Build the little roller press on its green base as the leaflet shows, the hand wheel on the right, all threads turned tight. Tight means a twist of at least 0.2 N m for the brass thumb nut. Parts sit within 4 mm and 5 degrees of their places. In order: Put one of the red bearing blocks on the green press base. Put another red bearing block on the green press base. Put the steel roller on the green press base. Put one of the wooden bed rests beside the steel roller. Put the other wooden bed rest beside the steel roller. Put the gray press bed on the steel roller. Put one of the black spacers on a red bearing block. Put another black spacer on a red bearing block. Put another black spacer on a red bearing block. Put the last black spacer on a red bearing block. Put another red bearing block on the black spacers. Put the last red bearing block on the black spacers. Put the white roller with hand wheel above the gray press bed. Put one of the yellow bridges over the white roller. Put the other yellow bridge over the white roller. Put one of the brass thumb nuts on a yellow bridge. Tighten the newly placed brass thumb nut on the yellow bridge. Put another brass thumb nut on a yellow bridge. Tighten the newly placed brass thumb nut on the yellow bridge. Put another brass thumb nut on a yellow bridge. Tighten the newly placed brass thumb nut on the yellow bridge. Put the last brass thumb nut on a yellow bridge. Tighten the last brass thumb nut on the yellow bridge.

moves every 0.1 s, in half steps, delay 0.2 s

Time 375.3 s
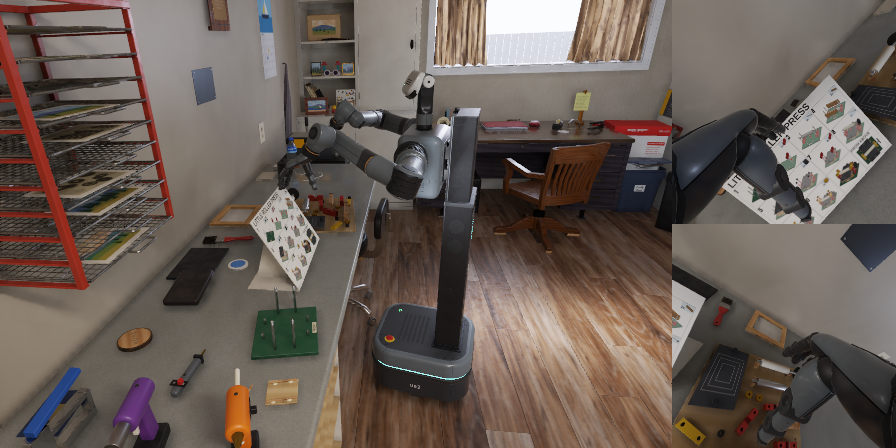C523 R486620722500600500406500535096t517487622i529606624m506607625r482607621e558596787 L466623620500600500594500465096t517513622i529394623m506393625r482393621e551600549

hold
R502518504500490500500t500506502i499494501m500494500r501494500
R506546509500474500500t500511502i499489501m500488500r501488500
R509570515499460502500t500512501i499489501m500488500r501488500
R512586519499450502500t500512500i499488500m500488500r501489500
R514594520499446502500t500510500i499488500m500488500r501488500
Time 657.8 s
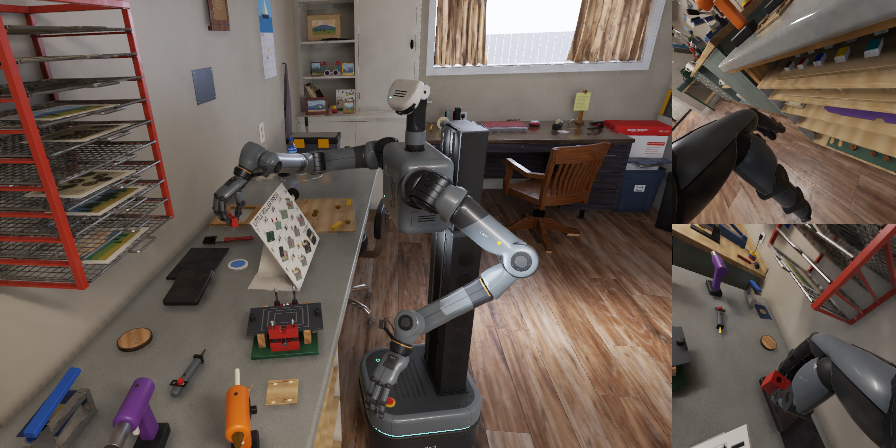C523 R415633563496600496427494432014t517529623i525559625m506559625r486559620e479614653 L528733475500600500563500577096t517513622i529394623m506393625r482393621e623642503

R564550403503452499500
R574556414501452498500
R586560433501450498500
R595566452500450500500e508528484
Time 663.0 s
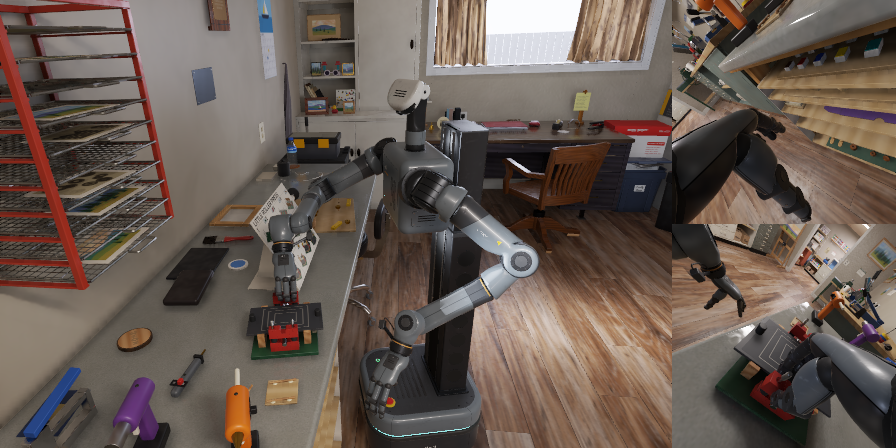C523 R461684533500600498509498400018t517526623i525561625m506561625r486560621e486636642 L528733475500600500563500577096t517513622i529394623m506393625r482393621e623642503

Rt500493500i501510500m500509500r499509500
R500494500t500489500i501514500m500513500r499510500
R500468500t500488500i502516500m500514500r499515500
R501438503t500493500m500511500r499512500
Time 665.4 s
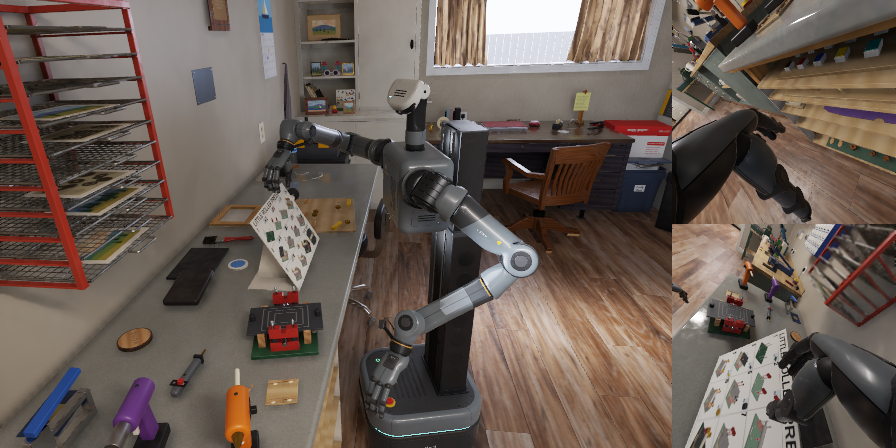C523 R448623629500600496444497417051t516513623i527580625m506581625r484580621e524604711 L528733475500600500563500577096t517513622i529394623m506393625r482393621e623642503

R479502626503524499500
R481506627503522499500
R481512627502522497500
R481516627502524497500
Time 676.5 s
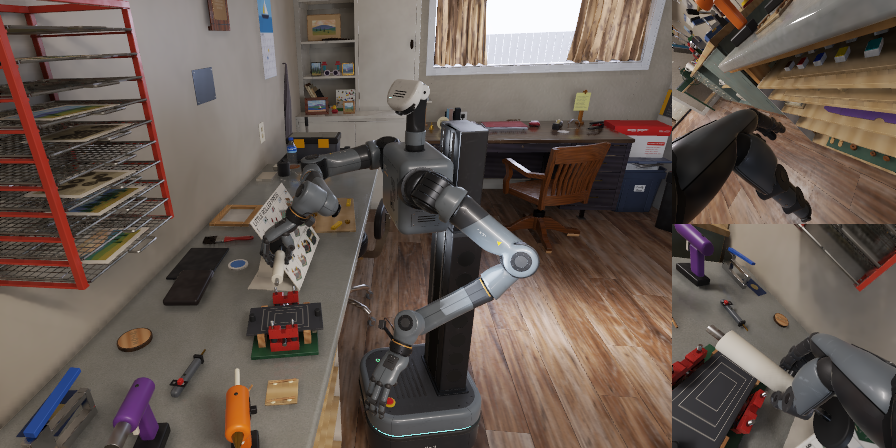C523 R456659523500600501400500491024t516527623i525567625m506567625r486568621e482612617 L528733475500600500563500577096t517513622i529394623m506393625r482393621e623642503

R499570497500498500500e510530492
R501552503e507526497
R500526504e502512501
R501506503
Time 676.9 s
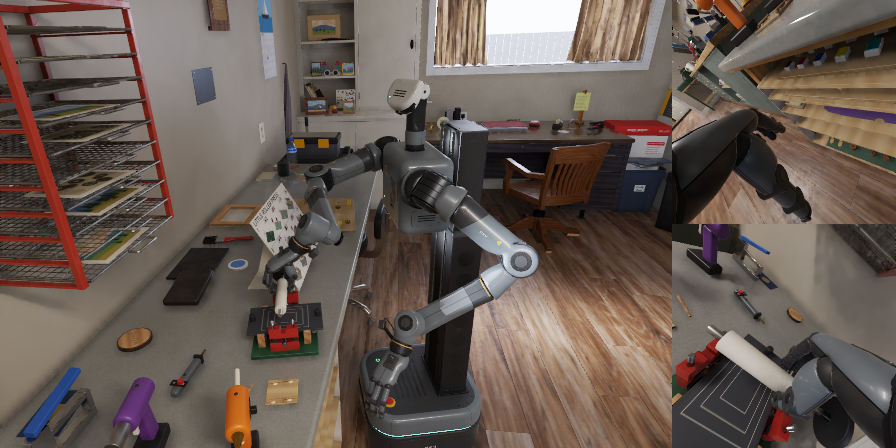C523 R456675521500600501400500490024t516527623i525567625m506568625r486568621e485618614 L528733475500600500563500577096t517513622i529394623m506393625r482393621e623642503

hold
hold
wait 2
R501496503
hold
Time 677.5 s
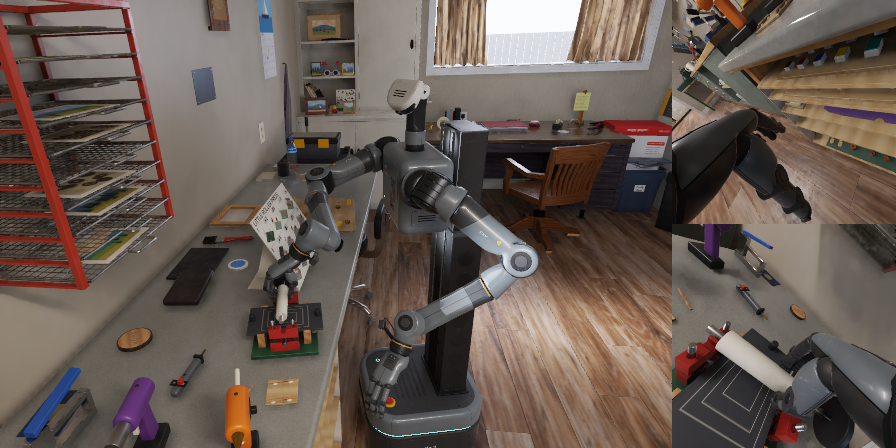C523 R456676521500600501400500490024t516527623i525567625m506567625r486568621e485619614 L528733475500600500563500577096t517513622i529394623m506393625r482393621e623642503

hold
hold
R503496499500502500500
R507498497
R508498495t503529490i499482494m500490496r500494498
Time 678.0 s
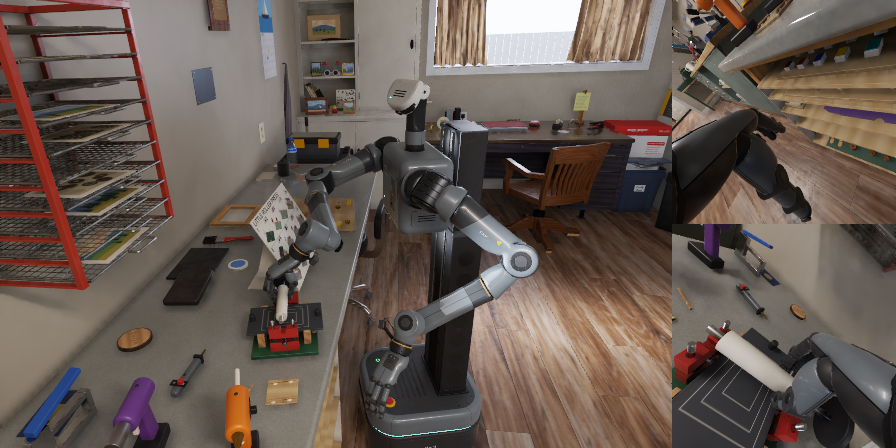C523 R456677521500600501400501491024t516527623i525567625m506567625r486568621e485619614 L528733475500600500563500577096t517513622i529394623m506393625r482393621e623642503

R507500497
R503502499
R502504501
R502504501
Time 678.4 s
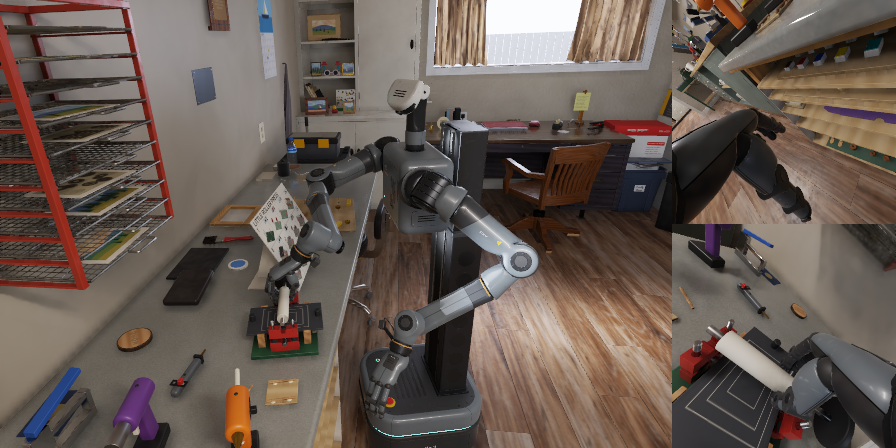C523 R457678520500600501400501491024t516526623i525567625m506567624r486568621e486620613 L528733475500600500563500577096t517513622i529394623m506393625r482393621e623642503

R502506501
R500506500
R500504500
R502504501
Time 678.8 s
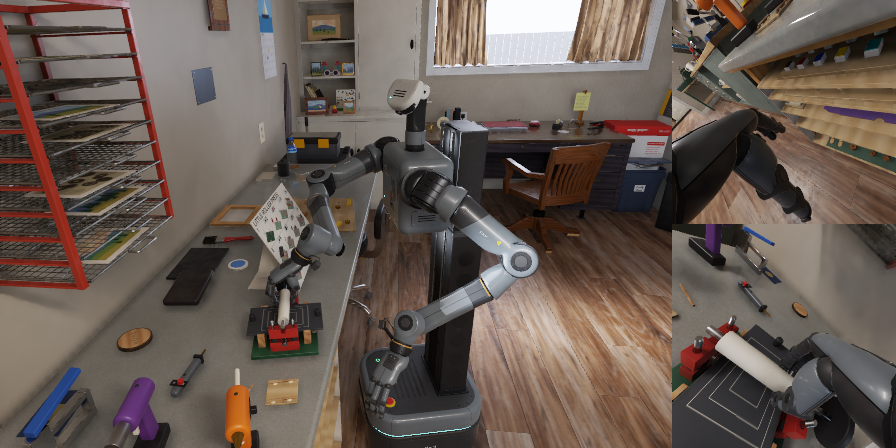C523 R457681520500600501400500491024t516526623i525567625m506567624r486568621e486621613 L528733475500600500563500577096t517513622i529394623m506393625r482393621e623642503

R502504501
R502504501
R502504501
R502504501
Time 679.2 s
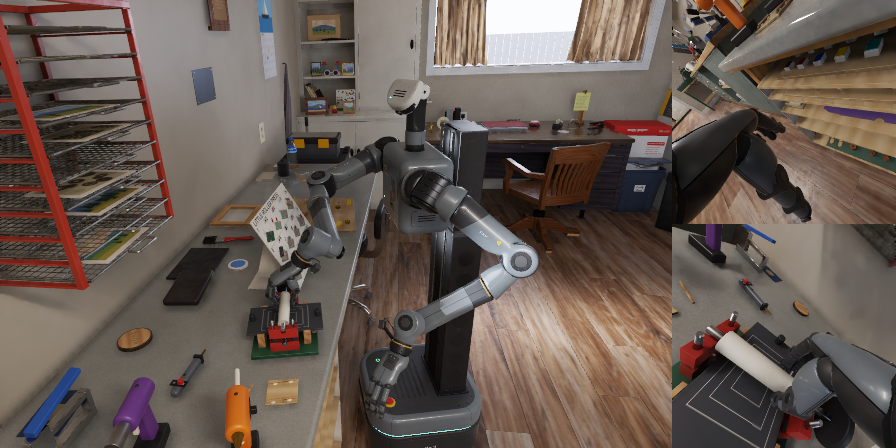C523 R457683520500600501400500491024t516526623i525567625m506567624r486568621e487622613 L528733475500600500563500577096t517513622i529394623m506393625r482393621e623642503

R502504501
R502504501
R502502501
R502494501
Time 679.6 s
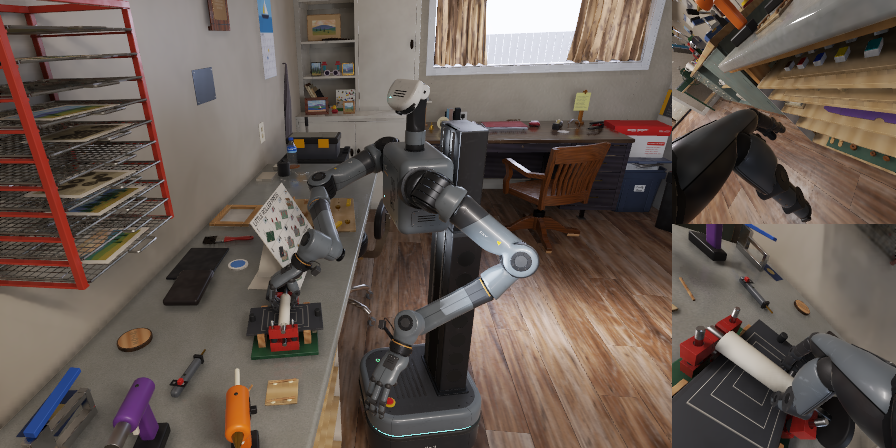C523 R457684520500600501400500491024t516526623i525567624m506567624r486567621e487623613 L528733475500600500563500577096t517513622i529394623m506393625r482393621e623642503

hold
R500496500
hold
hold
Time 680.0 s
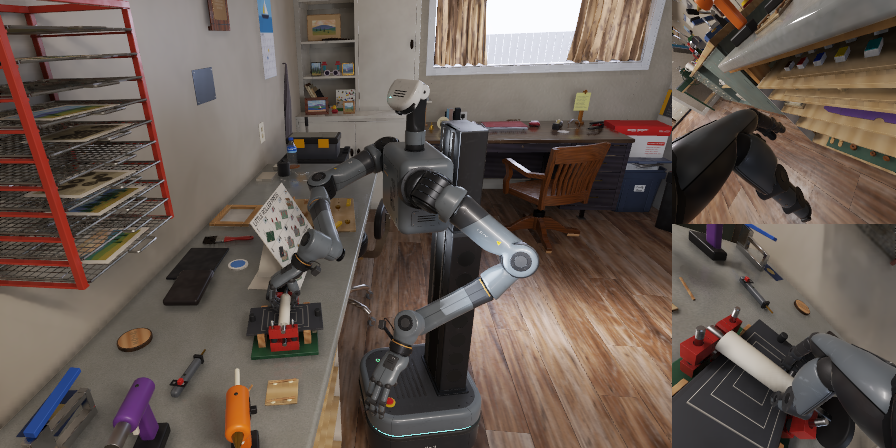C523 R457684520500600501400501491024t517526623i525567624m506567624r486567621e487623613 L528733475500600500563500577096t517513622i529394623m506393625r482393621e623642503

hold
Rt503528491i499484495m500491497
R502500501500502500500t501514497i499492498m500496499r500498499
Rt500499500i500501500m500501500r500501500
hold
Rt500499500i500502500m500502500r500501500
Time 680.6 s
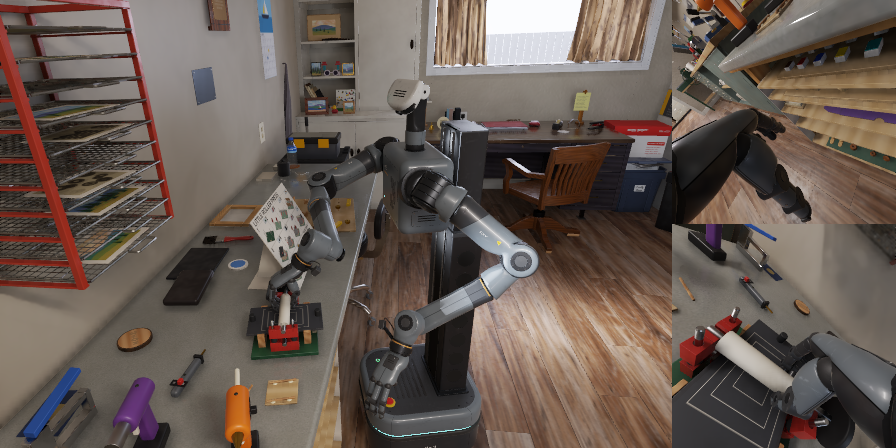C523 R457684520500600501400500492025t516525624i525567625m506567624r486568621e487623613 L528733475500600500563500577096t517513622i529394623m506393625r482393621e623642503

Rt500499500i500502500m500502500r500502500
Rt500497500i500503500m500503500r500503500
Rt500491500i501508500m500508500r499509500
R500494500t500491500i501508500m500508500r499509500
R499468502
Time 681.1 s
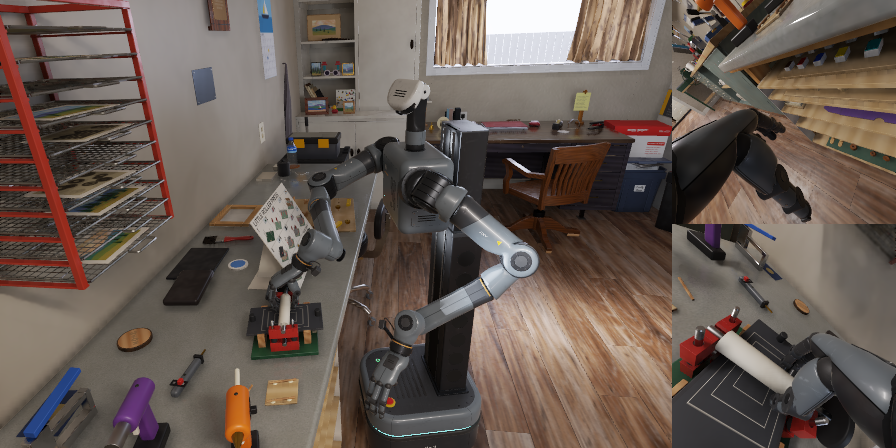C523 R457684520500600501400500492035t516521624i526573625m506573625r485573621e487623613 L528733475500600500563500577096t517513622i529394623m506393625r482393621e623642503

R499436502i500503500m500503500
R498408503
R498390508e483452508
R498380518501498498500e480442518
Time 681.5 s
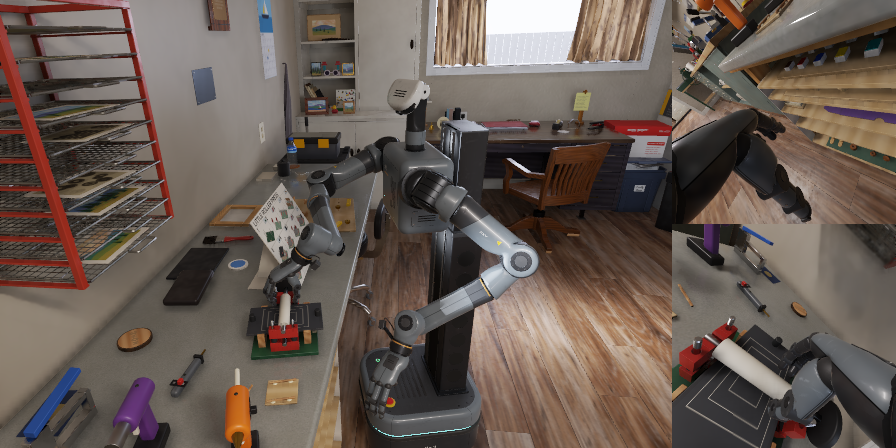C523 R457672521500600500400500492048t516514624i526579625m506579625r485579621e485619614 L528733475500600500563500577096t517513622i529394623m506393625r482393621e623642503

R496378530499496497500
R494384548499490497500
R493392566500486496500
R490400581499484495500
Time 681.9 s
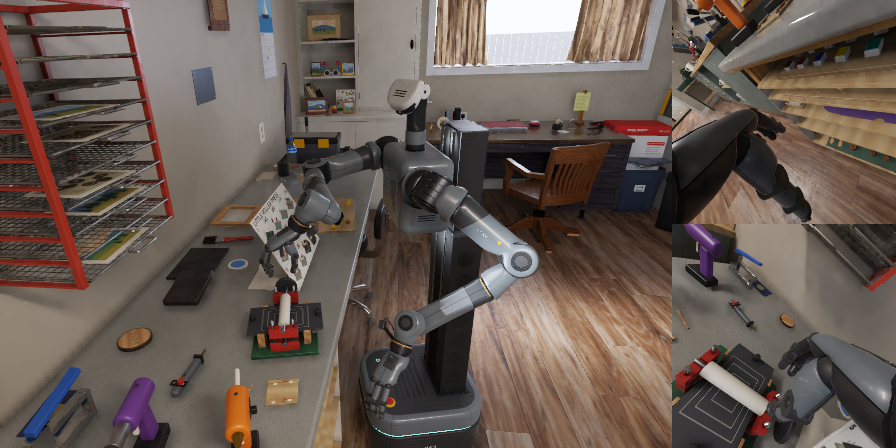C523 R457649525501600500401501489048t516514624i526579625m506579625r485579621e480608622 L528733475500600500563500577096t517513622i529394623m506393625r482393621e623642503

R490412593497484493500e483474597
R490428604499484495500
R489438613499484495500
R490450620497484493500
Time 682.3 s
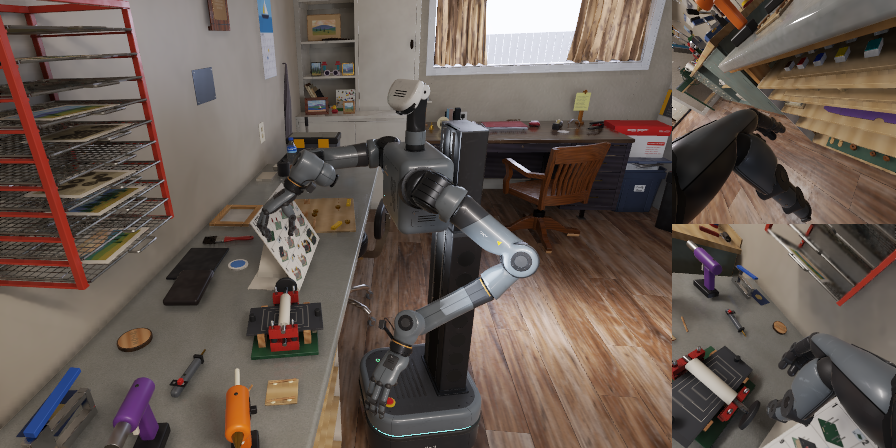C523 R455628544504600498403504477048t516514624i526579625m506579625r484579621e477603642 L528733475500600500563500577096t517513622i529394623m506393625r482393621e623642503

R492462624497482493500
R493474627499482495500
R495482628499484495500
R496490629498484496500
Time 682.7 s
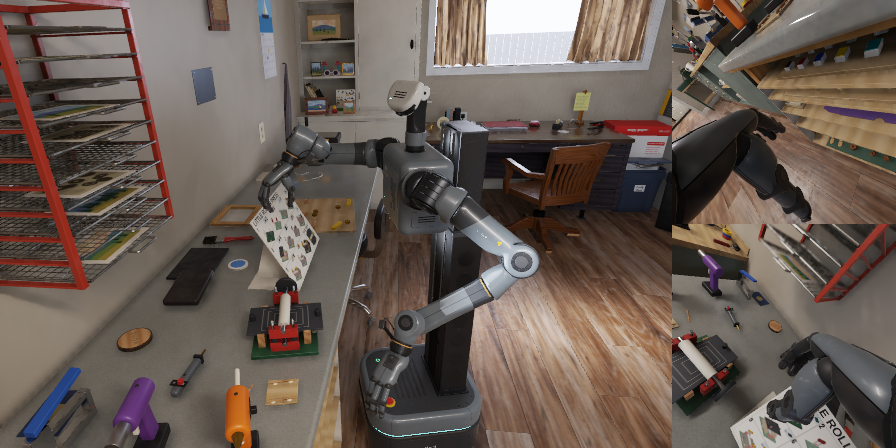C523 R454617570508600496407506465048t516514624i526579625m506579625r484579621e482605668 L528733475500600500563500577096t517513622i529394623m506393625r482393621e623642503

R496498629498484496500e573508615
R498504630499486497500e587504611
R501510632498486499500e599510603
R505520630498484499500e607510589
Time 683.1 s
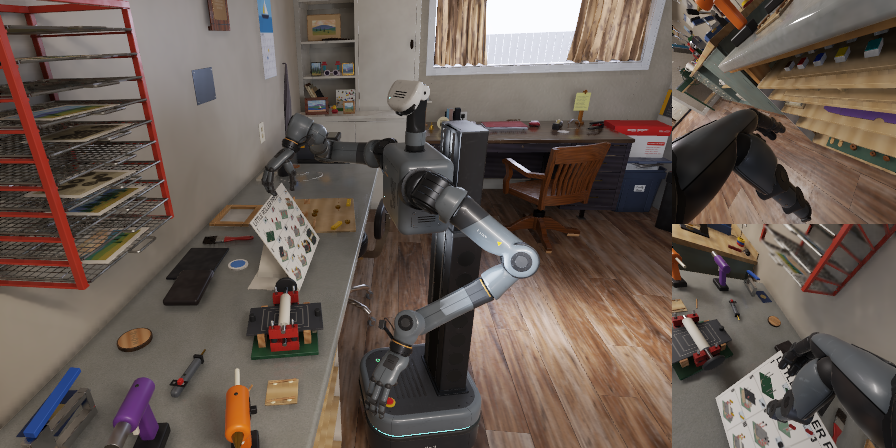C523 R454615598510599495412506454048t516514624i526579625m506579625r484579621e498608693 L528733475500600500563500577096t517513622i529394623m506393625r482393621e623642503

R507524626498484499500
R510528621500486500500e611514561
R513532616500488500500e595542540
R517538614499488502500e589568524
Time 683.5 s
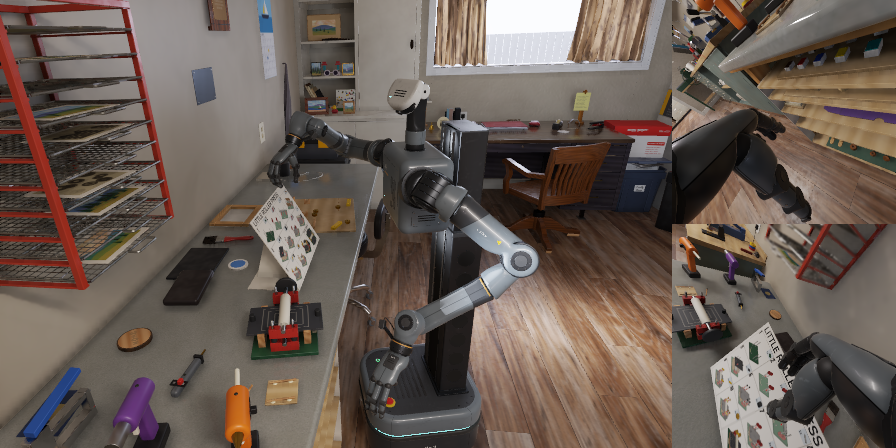C523 R456620626510599494418505443048t516514624i526579625m506579625r484579621e522611710 L528733475500600500563500577096t517513622i529394623m506393625r482393621e623642503

R521546616501486503500e584580509
R527554617502486504500
R532558613502486504500
R538564607503486502500
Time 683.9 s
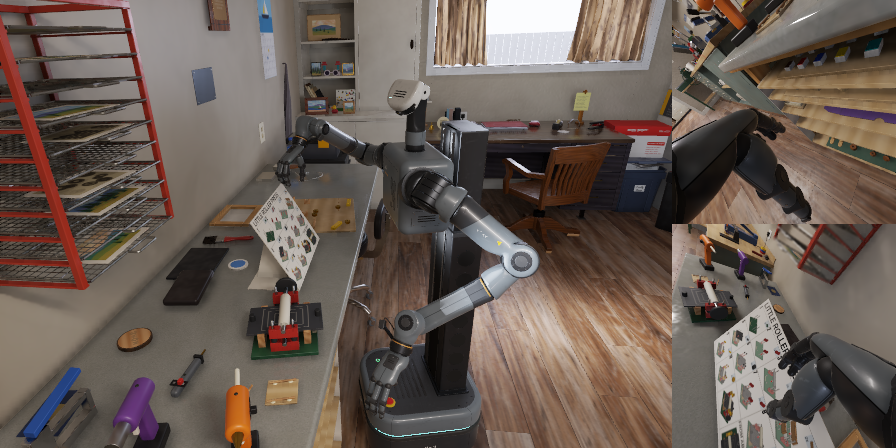C523 R461628651507600495424502435048t516514624i526579625m506579625r484579621e542628712 L528733475500600500563500577096t517513622i529394623m506393625r482393621e623642503

R543570602502486504500
R548576595502486504500
R552582591502486504500
R557586584502486504500
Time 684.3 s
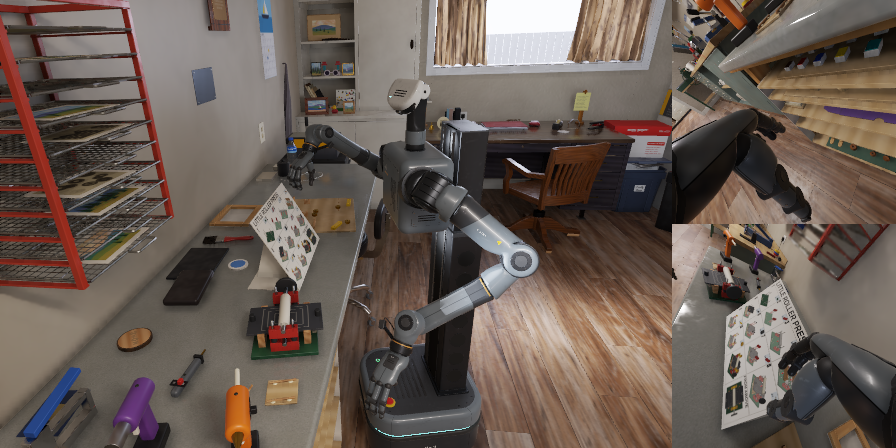C523 R470642674504600496432499427048t516514624i526579625m506579625r484579621e560641707 L528733475500600500563500577096t517513622i529394623m506393625r482393621e623642503

R560588574502488504500
R563592566502488504500
R564594560503486502500
R560588548502490501500
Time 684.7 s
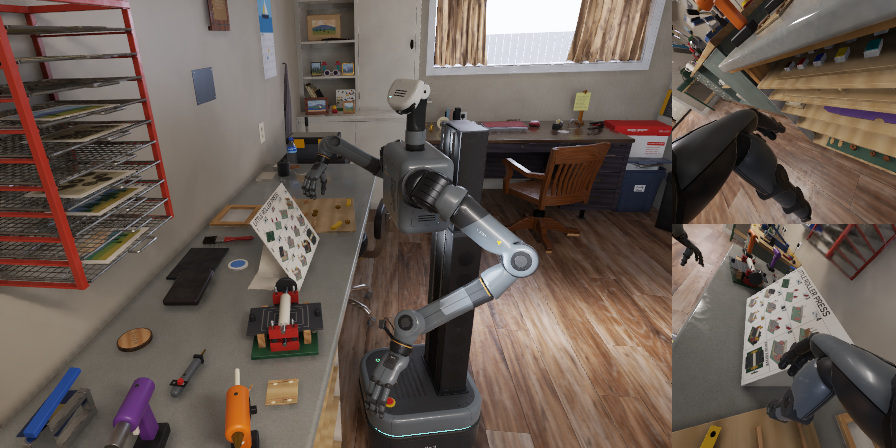C523 R482661691500600497439498420048t516514624i526579625m506579625r484579621e577648699 L528733475500600500563500577096t517513622i529394623m506393625r482393621e623642503

R550580537
R537568525
R526554516503500499500
R514532508
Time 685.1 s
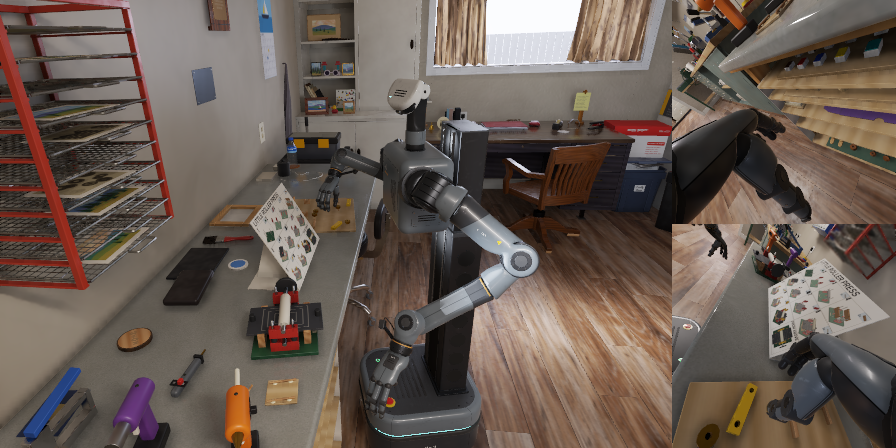C523 R495681701499600498444497417048t516514624i526579625m506579625r484579621e587651692 L528733475500600500563500577096t517513622i529394623m506393625r482393621e623642503

hold
R500502500
hold
hold
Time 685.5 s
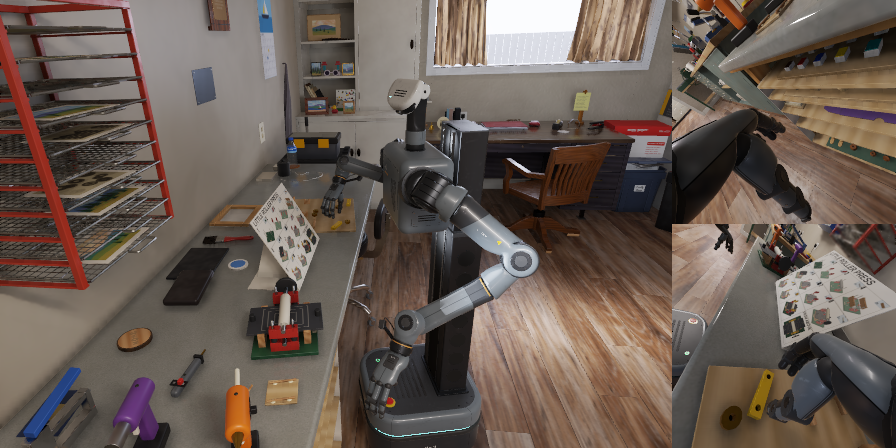C523 R497685702499600499444498417048t516514624i526579625m506579625r484579621e588651691 L528733475500600500563500577096t517513622i529394623m506393625r482393621e623642503

hold
hold
R498500499
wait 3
Rt500498500i500503500m500498499r500499500
Rt500491501i501511501m500484491r501489497
Rt500482501i502519501m500471476r502470482
Rt501479499i502520499m500469461r502465463
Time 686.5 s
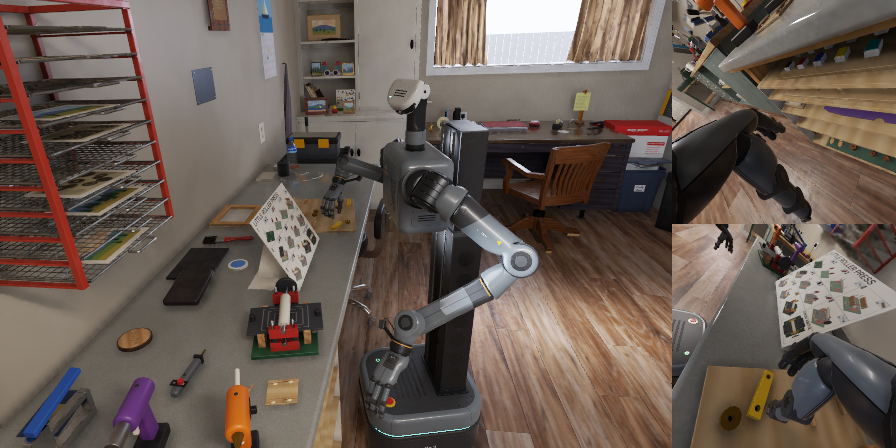C523 R497685702499600499444498417050t516511624i527583625m506574622r485576620e588651691 L528733475500600500563500577096t517513622i529394623m506393625r482393621e623642503

Rt501482497i502515498m500481465r501475452
Rr500489469
Rm500498492
Rm500500495r500500494
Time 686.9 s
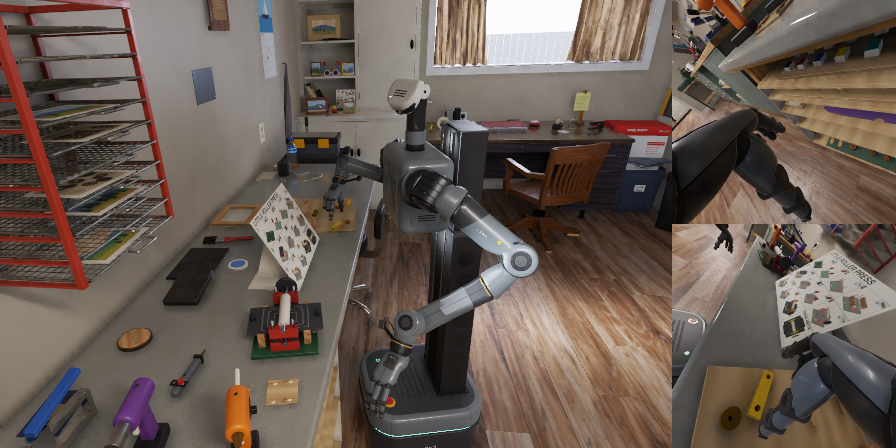C523 R497685702499600499444498417069t517488622i529604624m506543580r487540571e588651691 L528733475500600500563500577096t517513622i529394623m506393625r482393621e623642503

Rm500501496
Rm500501497r500501497
hold
R499516497
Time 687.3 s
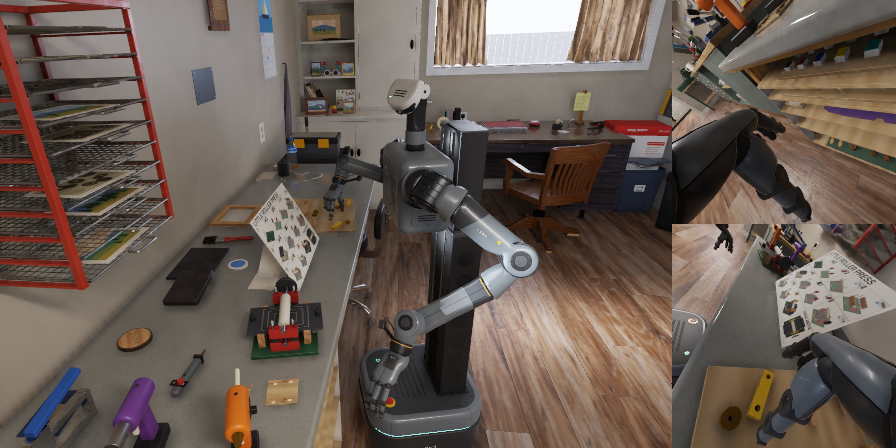C523 R497685702499600499444498417070t517487622i529604624m506544576r487540567e588651691 L528733475500600500563500577096t517513622i529394623m506393625r482393621e623642503

R499536495
R499544495
R499542497
R500536500
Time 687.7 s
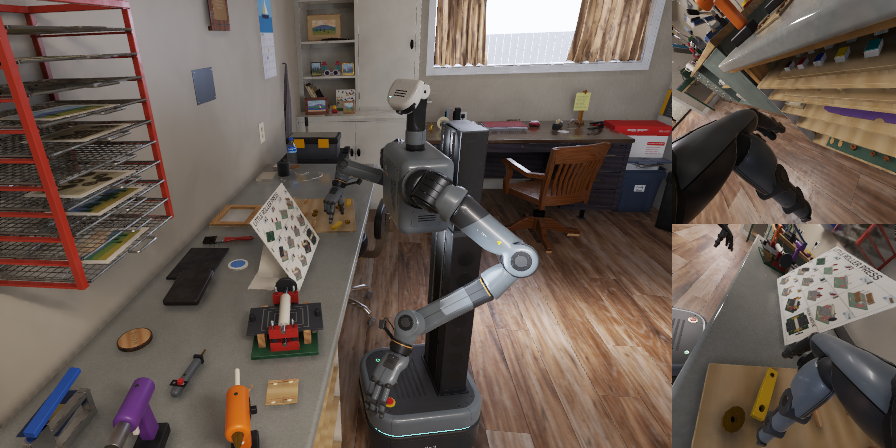C523 R496692701499600499444498417070t517487622i529604624m506544575r487540567e588652690 L528733475500600500563500577096t517513622i529394623m506393625r482393621e623642503

R500528500
R501516498
hold
R500500500
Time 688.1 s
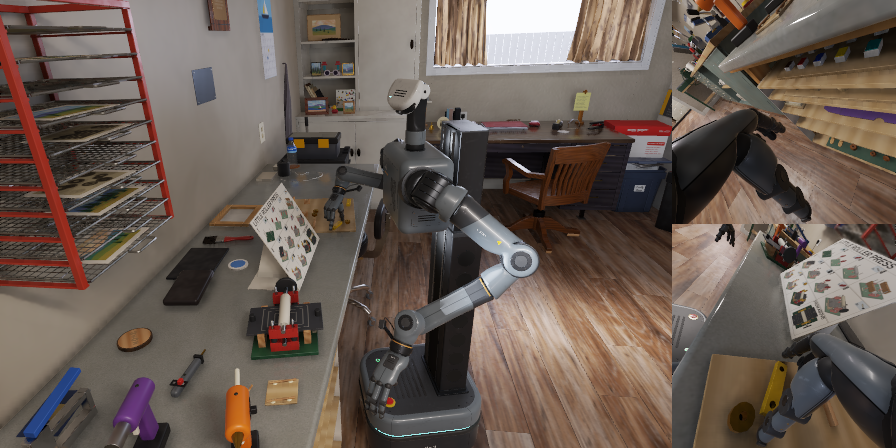C523 R496698701499600498444498417070t517487622i529604624m506544575r487540567e588653688 L528733475500600500563500577096t517513622i529394623m506393625r482393621e623642503

hold
Rt500502501i500498501
R500500500500502500500t500507502i500493501
Rt500511502i499489501
Rt500510501i499489500
Rt500512500i499491499
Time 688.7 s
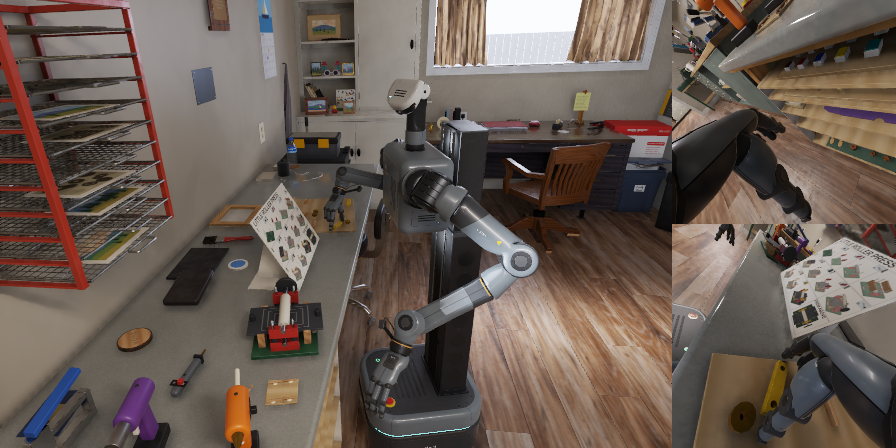C523 R496698701499600499444498418063t517491623i528598626m506544575r487540567e588654688 L528733475500600500563500577096t517513622i529394623m506393625r482393621e623642503

Rt500502500i501500500m500500499
Rt500507501i500495501m500500497r500500498
Rt500512502i499488502r500500497
Rt501514502i499485501m500500497
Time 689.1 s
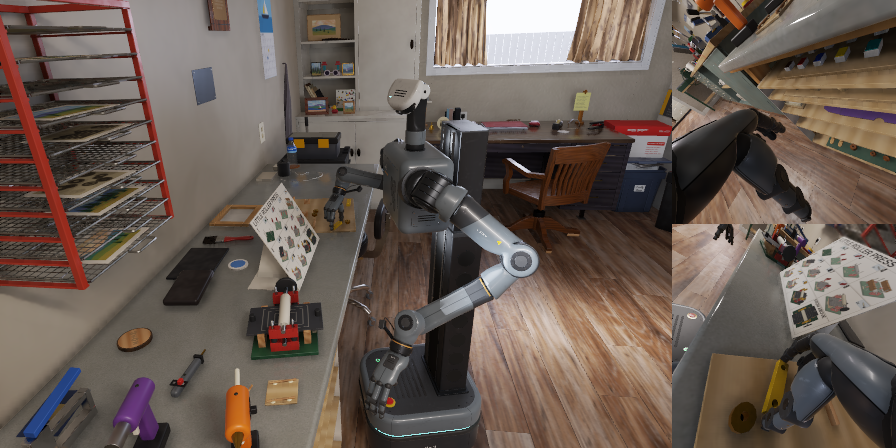C523 R496698701499600499443498418053t517499624i528593625m506544575r487540567e588654688 L528733475500600500563500577096t517513622i529394623m506393625r482393621e623642503

Rt501515501i499484500m500500497r500500497
Rm500500497r500500497
Rm500500497r500500497
Ri499486500m500500497r500500497
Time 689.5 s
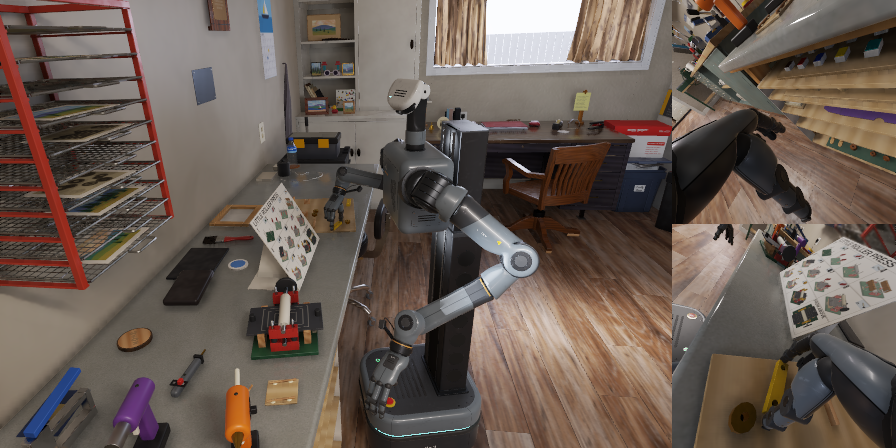C523 R496698701499600499443498418050t516500624i528590626m506544570r487540562e588654688 L528733475500600500563500577096t517513622i529394623m506393625r482393621e623642503

R500490500
R500476500t503515501m500500497r500501497
R497464498
R493456496m500500497r500501498
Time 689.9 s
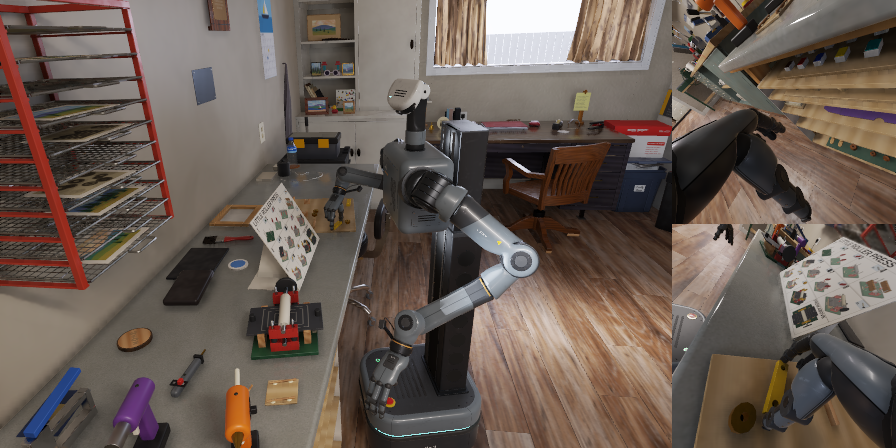C523 R496697701499600499444498417050t516500624i528591626m506544567r487540560e588653689 L528733475500600500563500577096t517513622i529394623m506393625r482393621e623642503

R486442489500502500500
R478430482500504500500
R469414474499506502500m500501499r500501499
R460400469499508502500
